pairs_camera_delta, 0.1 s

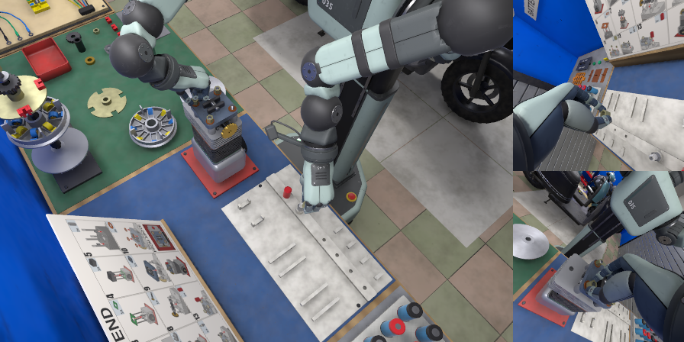R -133 -155 788, -3 48 88, 88 -40 25, 2, tips 12 29 104, 13 50 105, 6 37 54, -9 35 49. L 100 67 731, -4 48 88, -9 -87 48, 3, tips 13 -28 104, 14 -49 105, 6 -38 52, -9 -36 47. Base. Camera 880, 4 -48 -88

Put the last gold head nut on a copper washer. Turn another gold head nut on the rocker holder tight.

R: position x=+0 y=-1 z=+0 rotation rx=-0.9 ry=+12.0 rz=+21.9 grip=-1 thumb thumb_x=+2 thumb_y=+10 thumb_z=-3 index index_x=+1 index_y=-9 index_z=-3 middle middle_x=+0 middle_y=+0 middle_z=+0 ring ring_x=+0 ring_y=+1 ring_z=-2 | L: position x=+0 y=-1 z=+0 grip=-3 thumb thumb_x=+1 thumb_y=-11 thumb_z=-3 index index_x=+2 index_y=+12 index_z=-4 middle middle_x=+0 middle_y=+0 middle_z=+0 ring ring_x=+0 ring_y=+0 ring_z=+0 | base forward=+0 left=+0 turn_left=+0.0
